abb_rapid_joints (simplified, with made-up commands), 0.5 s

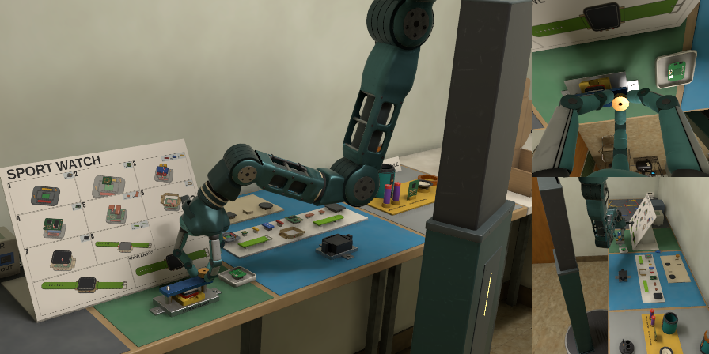R joints -59 7 104 -16 -75 -157, 311 323 58, 0 -1 -100, -83 -56 0, 23, tips 0 -20 152, 17 10 151, -17 10 151. Torso joints 779. Base. Camera -474 1323 694, 51 -80 -32, -83 -56 5
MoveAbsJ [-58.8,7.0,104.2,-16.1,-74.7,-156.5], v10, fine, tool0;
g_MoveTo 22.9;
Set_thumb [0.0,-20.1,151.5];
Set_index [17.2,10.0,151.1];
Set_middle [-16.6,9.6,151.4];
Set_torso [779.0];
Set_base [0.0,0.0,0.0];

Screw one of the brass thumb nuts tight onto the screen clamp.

MoveAbsJ [-58.1,6.8,104.3,-14.0,-73.8,-159.7], v20, fine, tool0;
g_MoveTo 5.5;
Set_thumb [0.0,-11.3,148.1];
Set_index [5.8,3.3,146.3];
Set_middle [-3.9,2.2,145.2];
